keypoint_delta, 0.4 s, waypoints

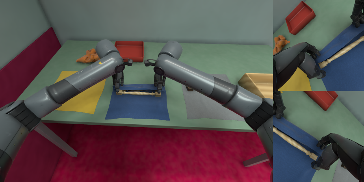R 114 486 454, -2 93 -36, 4 37 93, 58, tips 17 9 123, 27 84 125, 6 84 124, -16 84 121. L -92 486 462, -1 93 -37, -5 -37 -93, 58, tips 17 -9 124, 27 -83 125, 6 -84 124, -16 -84 121. Base. Head 0 49. Camera 536, 0 75 66, 100 0 0

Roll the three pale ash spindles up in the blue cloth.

R501505510499498495500501504t500501500i500502500m500500500r500500500 L501504510500499496500502505t500500500i500499500m500500500r500500500 B500500500 E500500
